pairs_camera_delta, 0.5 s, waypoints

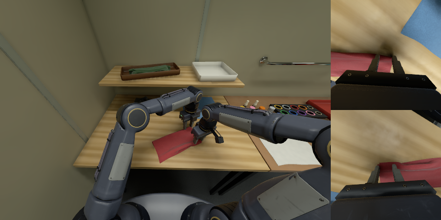R 181 165 604, -6 71 71, -90 27 -34, 36. L 138 99 675, 1 79 62, 90 -28 34, 36. Base. Head 0 42. Camera 549, 0 -74 -67

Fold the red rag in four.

R: position x=+0 y=+7 z=+5 | L: position x=+0 y=+8 z=+6 | base forward=+0 left=+0 turn_left=+0.0 | head pan=+0.0 tilt=+0.1
